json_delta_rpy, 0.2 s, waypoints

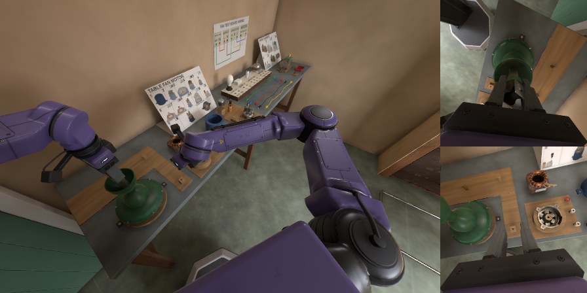R 493 -30 967, 52 26 -82, 46 -89 0, 30. L 479 175 1022, 0 1 -100, 78 62 1, 33. Base. Camera 122 -32 1432, 60 -27 -75, -41 -91 0

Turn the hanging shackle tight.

{"right": {"position": {"x": -0.1, "y": 0.2, "z": 0.0}}, "left": {"position": {"x": -0.1, "y": 0.2, "z": -0.1}, "rotation": {"roll": 0.0, "pitch": 0.0, "yaw": -30.0}, "grip": 0.25}}
